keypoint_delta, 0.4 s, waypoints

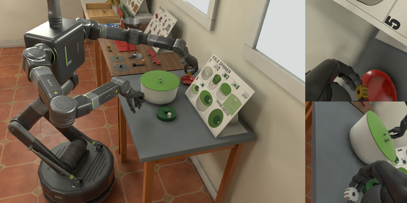R -44 832 1110, 22 97 -10, 41 0 91, 23, tips 15 26 124, 25 63 126, 6 63 125, -10 41 59, -22 41 54. L 286 830 1530, -6 96 27, -100 -5 -5, 22, tips 15 -27 124, 24 -66 126, 6 -64 125, -10 -41 58, -22 -41 52. Base. Camera 1709, 3 58 82, 100 -5 0

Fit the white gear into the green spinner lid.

R537419569500501510493501480t501506499i499495499m500499500r499501500l500500500 L500500500516502501486500500t501491498i499506498m500504498r500499499l500500500
